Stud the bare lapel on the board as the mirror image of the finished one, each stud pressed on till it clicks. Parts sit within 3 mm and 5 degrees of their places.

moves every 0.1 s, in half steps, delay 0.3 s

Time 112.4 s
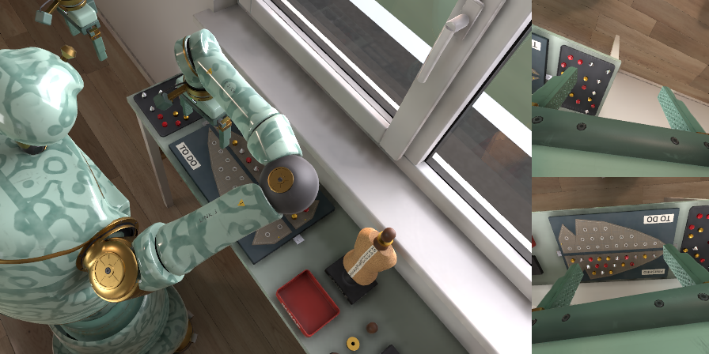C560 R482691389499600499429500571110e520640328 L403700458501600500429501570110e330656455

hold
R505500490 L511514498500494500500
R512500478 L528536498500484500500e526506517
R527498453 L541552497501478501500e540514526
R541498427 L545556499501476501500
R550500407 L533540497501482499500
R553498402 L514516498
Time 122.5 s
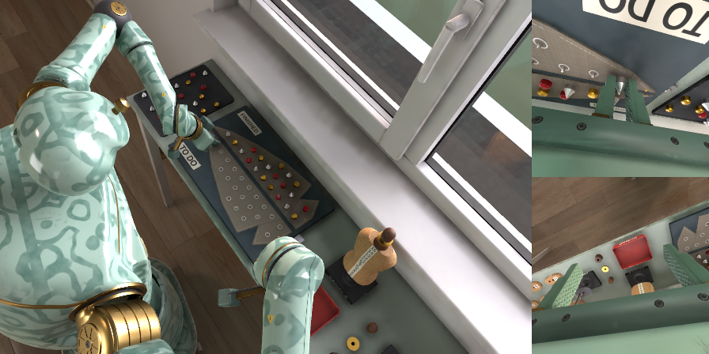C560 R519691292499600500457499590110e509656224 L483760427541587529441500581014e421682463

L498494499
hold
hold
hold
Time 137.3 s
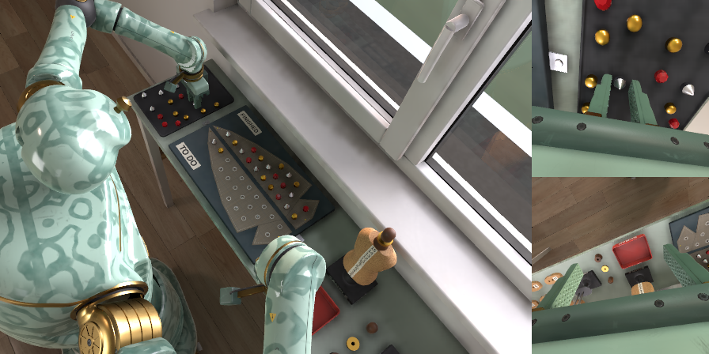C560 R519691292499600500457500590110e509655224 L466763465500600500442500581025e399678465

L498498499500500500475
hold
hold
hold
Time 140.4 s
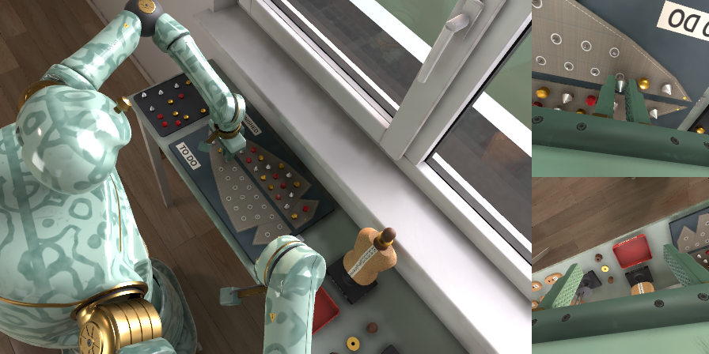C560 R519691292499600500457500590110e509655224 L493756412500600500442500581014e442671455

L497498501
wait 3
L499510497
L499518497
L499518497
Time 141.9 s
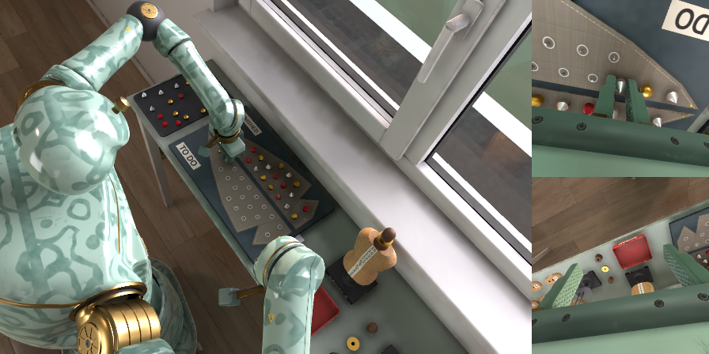C560 R519691292499600500457499590110e509655224 L493761411501600500442500581015e443674455

L497496501
L497492501
hold
hold
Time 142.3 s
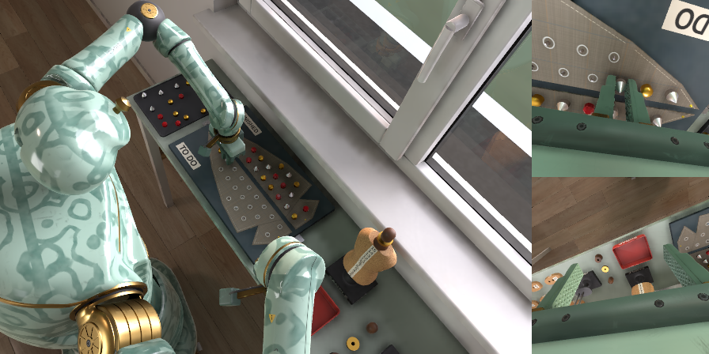C560 R520691292499600500457499590110e509656224 L493761411500600500442500581014e443674455

hold
L498492499500500500510
hold
hold
L500498500502498501500
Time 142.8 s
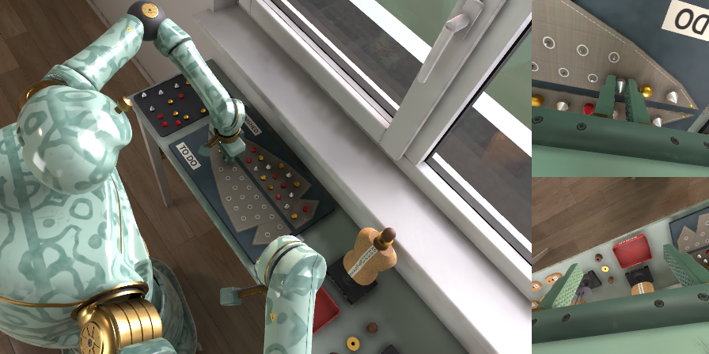C560 R520691292499600500457499590110e509655224 L493761411500600500442500581014e443674455

L500498500
L500490500500500500500
L497482501
L496474507
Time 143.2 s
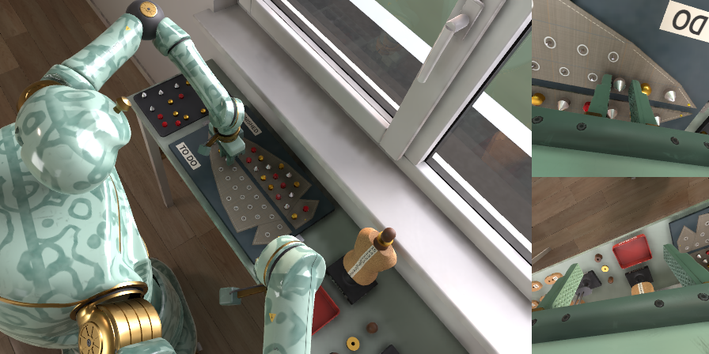C560 R519691292499600500457500590110e509655224 L493760411500600500441500581024e443674455

L493468519501500498500
L485470546502500496500
L474478572505500496500
L468488592505500494500
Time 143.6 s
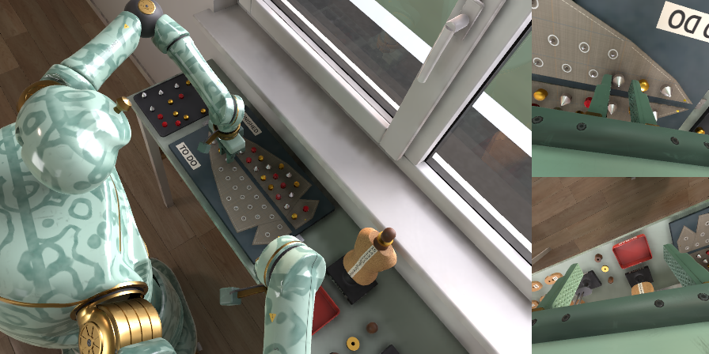C560 R519691292499600500457500590110e509655224 L492756412500600500441500581024e442672455

L463498600505500494500
L462500602505500494500
L463500600506500492500
L465498601506500492500
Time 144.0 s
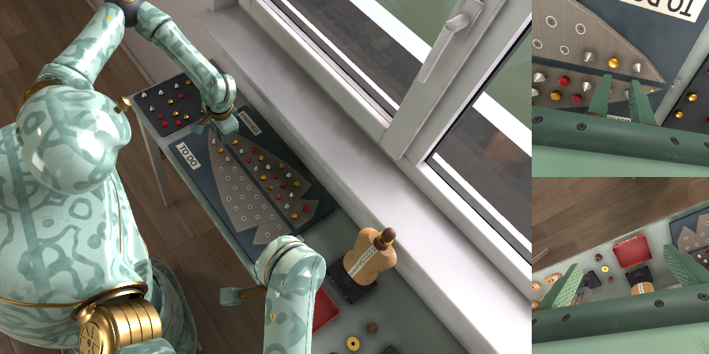C560 R519691292499600500457499590110e509655224 L487751429505600503442500581024e423671463

L464500603505500494500
L464504603507500495500
L465508601508498493500
L469512599506498492500
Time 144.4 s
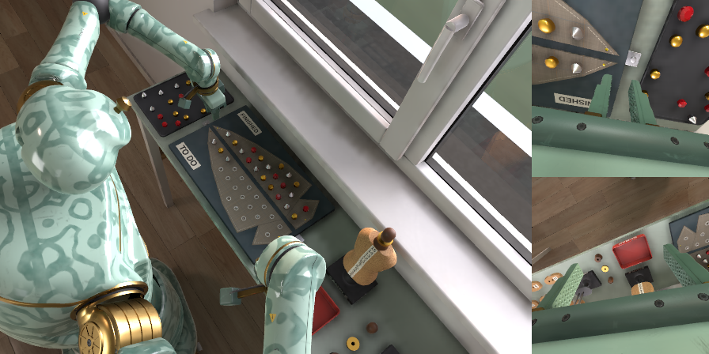C560 R519691292499600500457499590110e509655224 L480751449510599506442501581024e408673465

L470514592505500494500
L477512569505500496500e479500498
L486508544504500497500
L495502522
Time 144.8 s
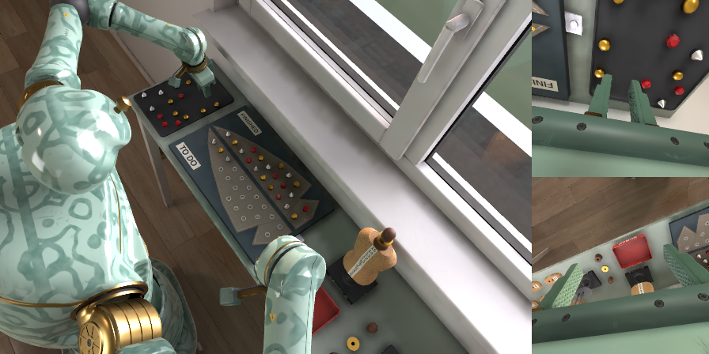C560 R519691292499600500457499590110e509655224 L473753474516598511441500581024e394677464

hold
hold
L499500497
L501504498
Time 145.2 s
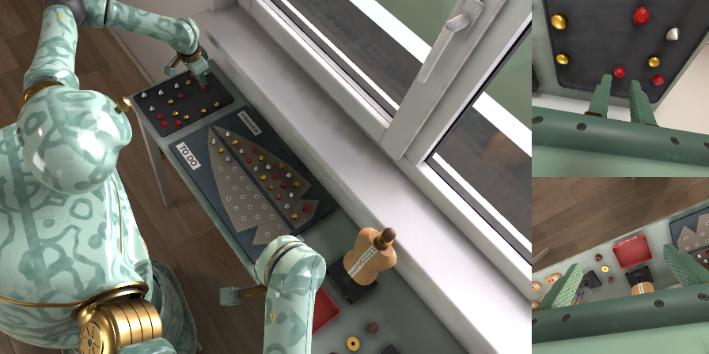C560 R519691292499600500457499590110e509656224 L470755483518598513441500581024e393677464

L502516501
L505530503
L507534504
L505530503
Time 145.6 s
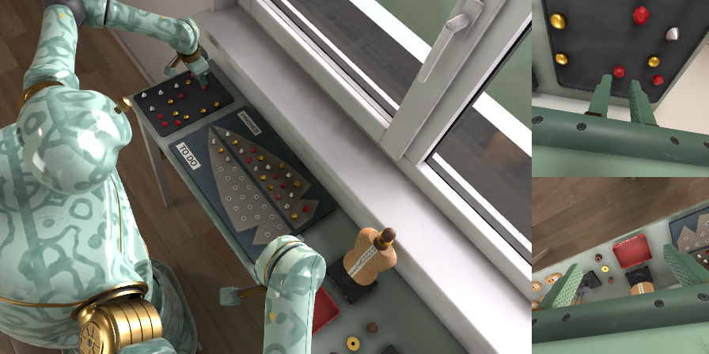C560 R519691292499600500457500590110e509656224 L470756483518598513441500581024e393677464

L504518502
L500508500
L500502500
hold
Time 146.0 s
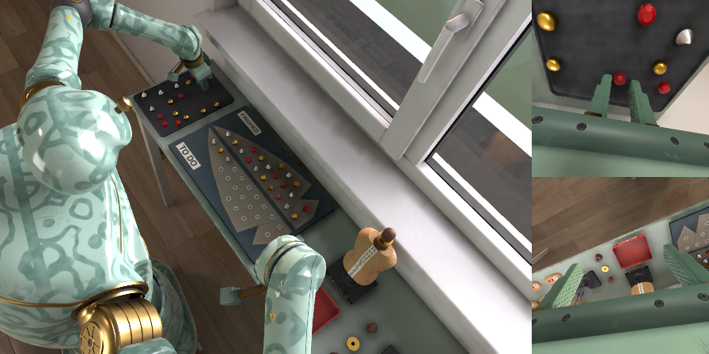C560 R519691292499600500457500590110e509656224 L472763483517598513441500581024e397679465

hold
L498500499500500500475
hold
hold
hold
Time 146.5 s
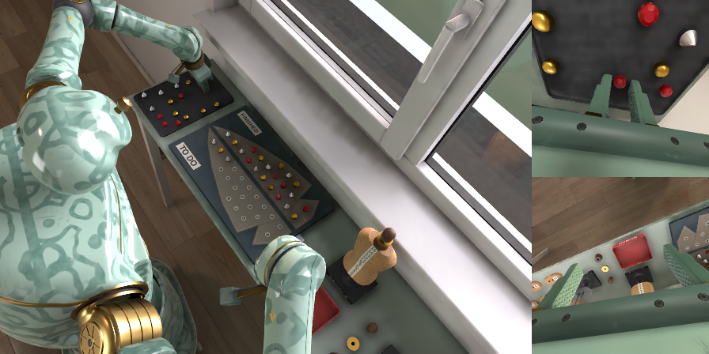C560 R519691292499600500457500590110e509656224 L472763483518598513441500581024e397679465

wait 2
L497486496
L497472494
L496458487
L498452474
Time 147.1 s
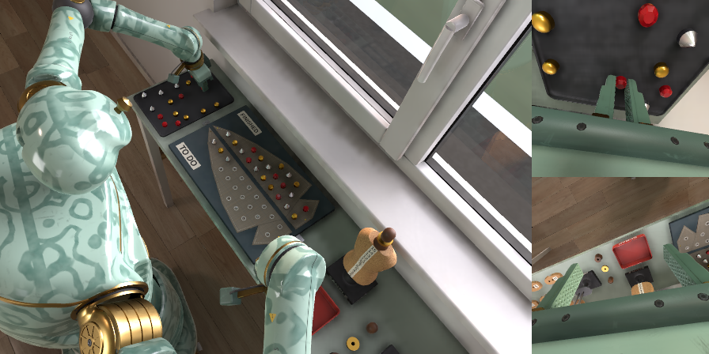C560 R519691292499600500457500590110e509656224 L472763483518598513441500581014e396678465

L511456449
L525468423500500500500
L534482405
L539494399e547486504
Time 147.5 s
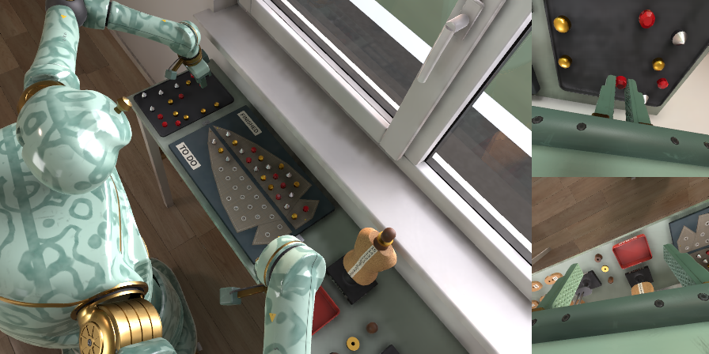C560 R519691292499600500457500590110e509656224 L471754479518597513441500581014e393677464

L540500397e559484504
L540500397499500497500e568486499
L540500397e580486494
L541498395
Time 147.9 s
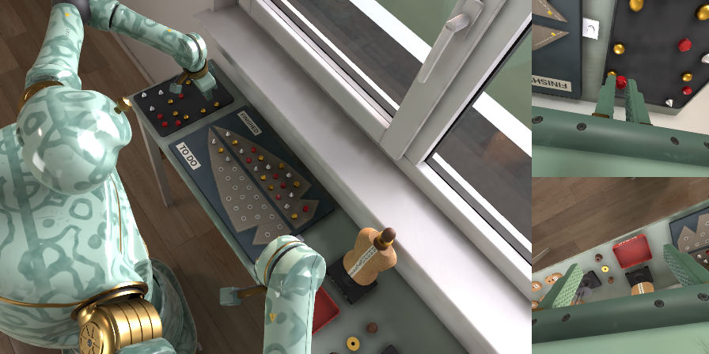C560 R519691292499600500457500590110e509655224 L477751461518598514441499581014e399675465

L541498395
L540498397
L539502396
L539508399
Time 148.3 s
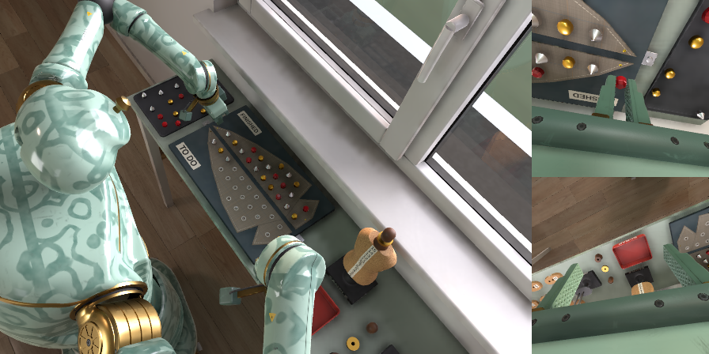C560 R519691292499600500457500590110e509655224 L487751435518597513441500581014e422671463

L536512410
L526514428
L516512456
L507510481
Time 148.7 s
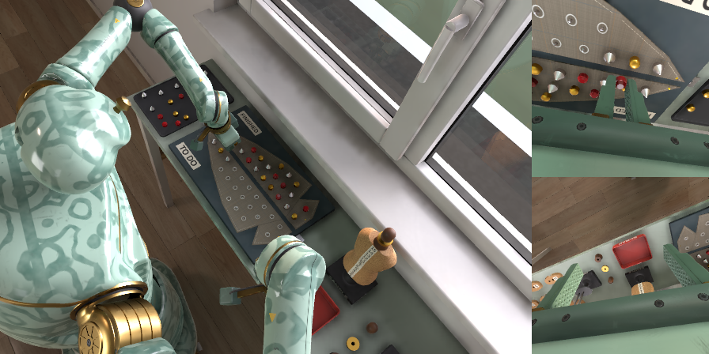C560 R519691292499600500457500590110e509655224 L495753413517598513441499581014e443671454

L501506494501500498500
hold
hold
hold
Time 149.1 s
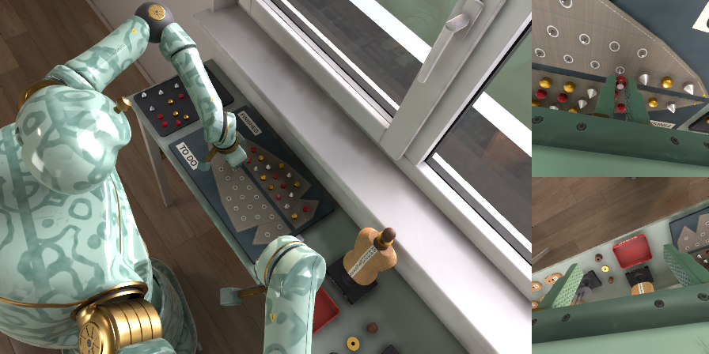C560 R519691292499600500457500590110e509655224 L498755405517598513441500581014e449672451

L497510501
L498520499
L498520499
L500516500
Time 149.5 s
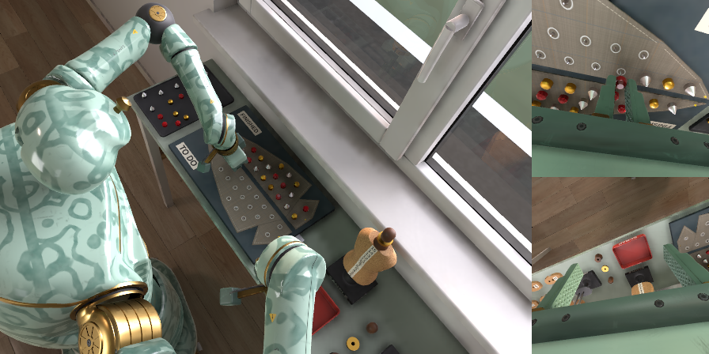C560 R519691292499600500457500590110e509655224 L499756405518597514441500581014e449673451

L500516500
L499518502
L499524502
L501530503
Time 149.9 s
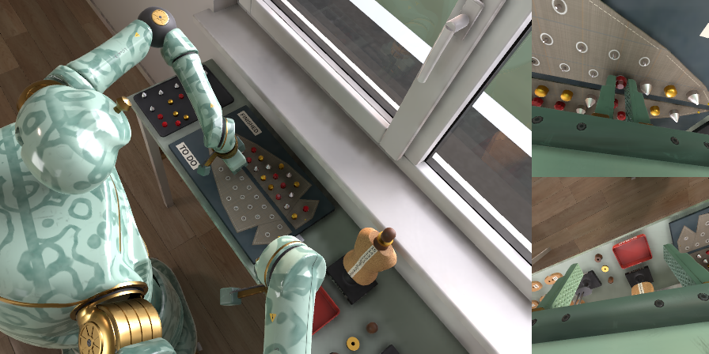C560 R519691292499600500457499590110e509655224 L498760404518597513441500581014e450675450

L499530502
L500524504
L499510502
L497494501e503488499
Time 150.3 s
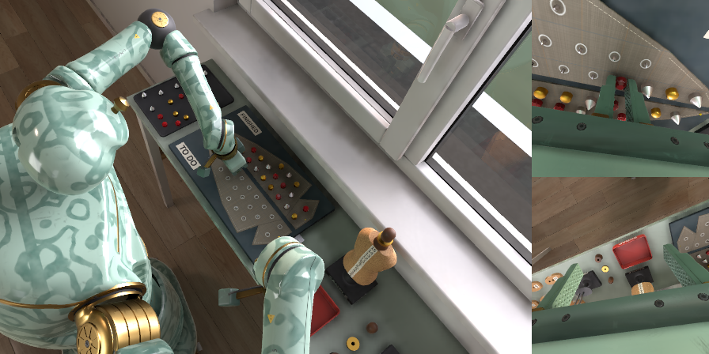C560 R519691292499600500457499590110e509655224 L499761404519597514441500581015e450676450

L497490501
hold
hold
hold
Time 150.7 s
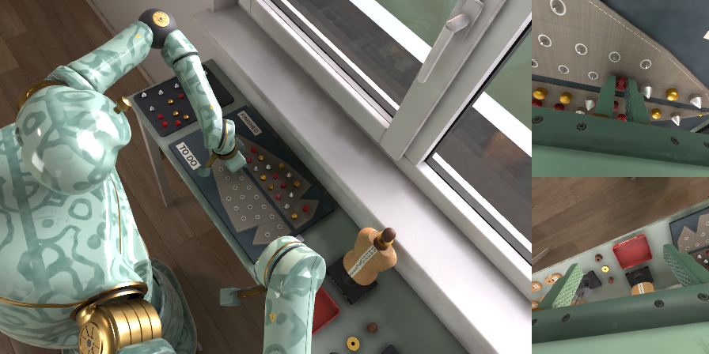C560 R520691292499600500457500590110e509656224 L498761404518597513441500581014e450675450

L497490501500502500511
hold
hold
hold
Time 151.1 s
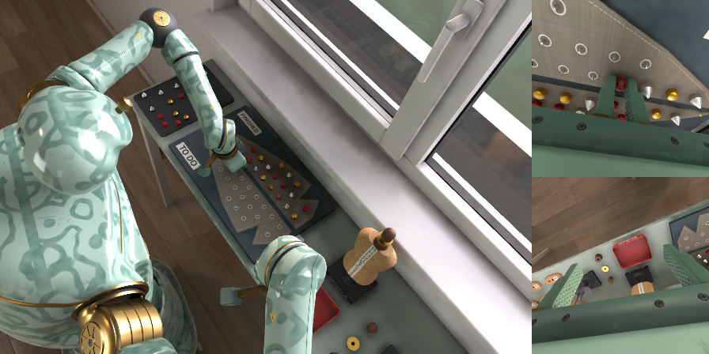C560 R520691292499600500457499590110e509656224 L498761404518597513441500581014e450675450

L500500500
L500492500
L500482500
L496472507
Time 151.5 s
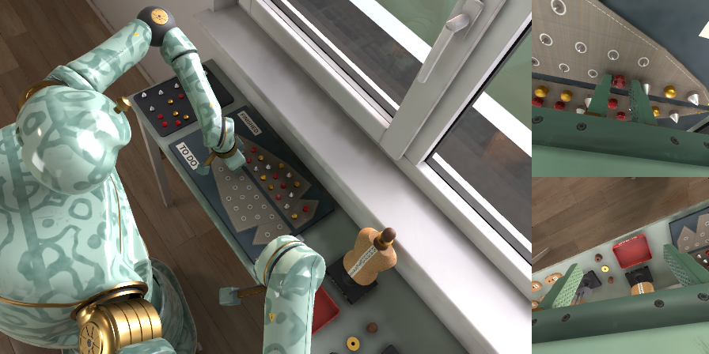C560 R519691292499600500457500590110e509656224 L498759405518597513442500581025e449675451

L493468519501500498500
L482472543502500496500
L473478569505498496500
L467488589505498494500
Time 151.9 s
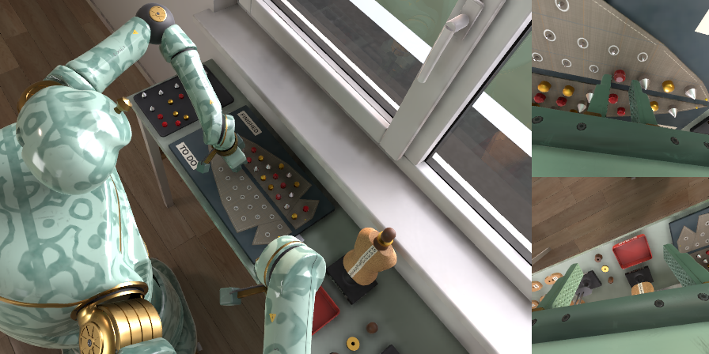C560 R519691292499600500457499590110e509656224 L498756405518597513442500581025e448672451

L465494597505500494500
L462498600505500494500
L462500600505500494500
L462500598505500494500
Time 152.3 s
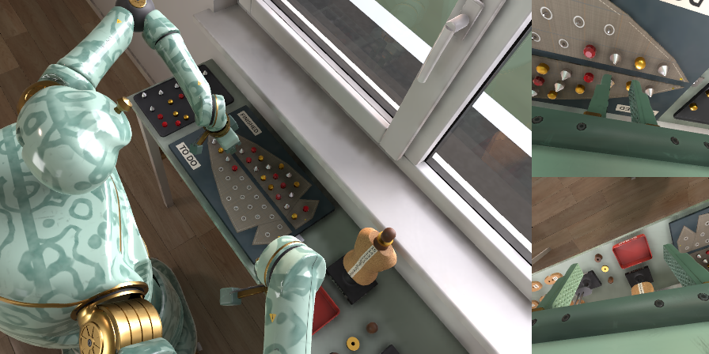C560 R519691292499600500457499590110e509656224 L492751422523596516441500581025e429671461

L462500598505500494500
L462500600505500494500e410508503
L463498600505500494500
L464498599505500494500
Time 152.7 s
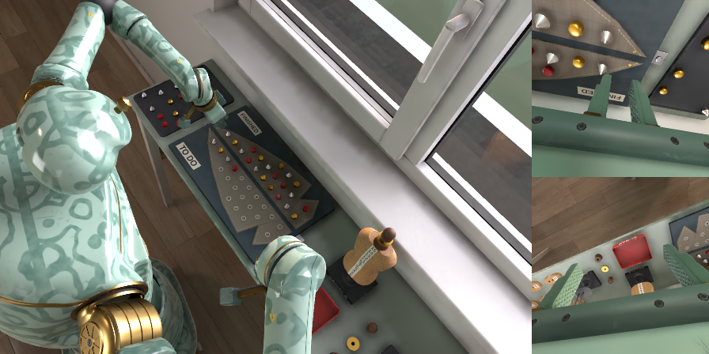C560 R519691292499600500457499590110e509656224 L486751441527594519442501581025e412674465

L464500599508498493500
L464504599506498492500
L466508600505500494500
L470510600505500494500
